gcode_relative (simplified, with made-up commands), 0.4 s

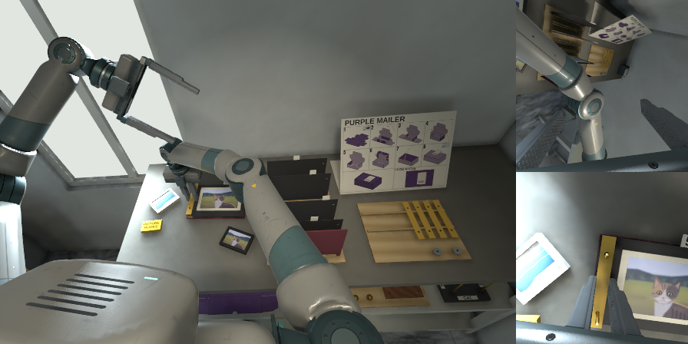R 724 95 36, 0 0 -100, -16 -99 0, 20. L 596 0 513, -25 -80 -54, 35 -60 72, 126. Base. Camera 19 -142 907, 67 -3 -74, -12 -99 -6

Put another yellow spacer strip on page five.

T1 G91 G1 X0.0 Y-0.4 Z0.6 A0.0 B0.0 C0.0 S34.7
